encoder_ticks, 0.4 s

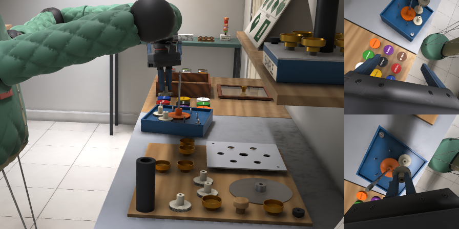R joints 109 -4 -97 93 -76 88 -32, 596 315 149, 9 -12 -99, -79 -61 0, 17. L joints 46 99 -36 109 124 -83 -61, 571 606 200, 12 -47 -87, -97 -25 0, 110. Torso joints 530. Base. Camera 712 -1442 547, -5 96 -27, 100 6 3
3289,1998,943,3112,1182,3044,1682,17,2567,3170,1637,3291,3458,1106,1349,110,530,0,0,2048

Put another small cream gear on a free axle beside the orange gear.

3238,1933,943,2996,1181,2997,1637,0,2568,3168,1639,3291,3456,1104,1353,110,529,0,0,2048
